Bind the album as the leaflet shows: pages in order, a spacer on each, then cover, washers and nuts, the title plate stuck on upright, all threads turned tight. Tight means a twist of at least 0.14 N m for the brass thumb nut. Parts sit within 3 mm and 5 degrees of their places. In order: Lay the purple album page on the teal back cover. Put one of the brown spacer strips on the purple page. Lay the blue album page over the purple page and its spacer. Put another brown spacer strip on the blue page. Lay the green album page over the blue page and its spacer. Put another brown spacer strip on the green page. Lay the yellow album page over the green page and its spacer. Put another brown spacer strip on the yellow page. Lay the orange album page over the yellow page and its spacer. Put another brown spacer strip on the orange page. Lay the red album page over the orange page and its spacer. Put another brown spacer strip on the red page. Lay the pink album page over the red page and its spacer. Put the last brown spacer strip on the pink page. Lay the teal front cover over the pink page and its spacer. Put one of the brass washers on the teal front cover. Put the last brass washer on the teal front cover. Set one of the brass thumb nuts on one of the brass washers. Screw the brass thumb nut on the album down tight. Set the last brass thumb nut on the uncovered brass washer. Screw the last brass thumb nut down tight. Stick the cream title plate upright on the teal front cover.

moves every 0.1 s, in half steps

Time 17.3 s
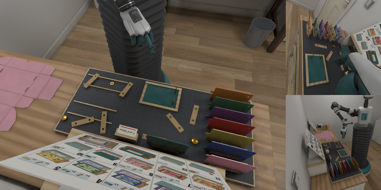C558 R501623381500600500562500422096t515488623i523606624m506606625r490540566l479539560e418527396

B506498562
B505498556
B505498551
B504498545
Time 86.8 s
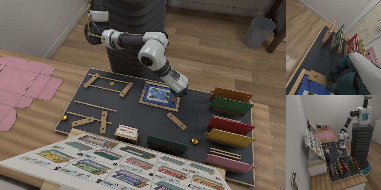C558 R533662352503600499592497460006t515535624i524553625m506559626r490542558l478541552e451632413

R501506503
R501506503
R502506501
R502506501
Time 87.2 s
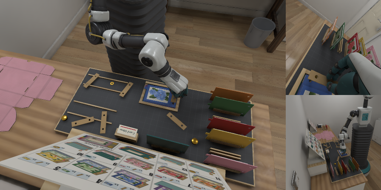C558 R533664352502600498591497459006t515535624i524553625m506559626r490542558l478541552e452633414

R501504503
hold
hold
hold
R500498500
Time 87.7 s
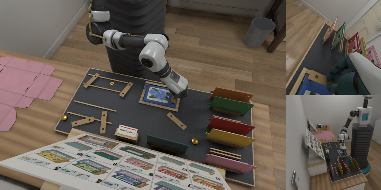C558 R533665352502600498591497459006t515535624i524553625m506559626r490542558l478541552e452633415

R500500500
R502504501
R501506503499500497500
R501508503
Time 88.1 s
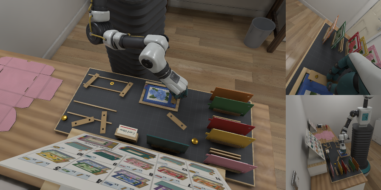C558 R533666352503600498591497459006t515535624i524553625m506559626r490542558l478541552e452633415

R499508502
hold
hold
R501498503
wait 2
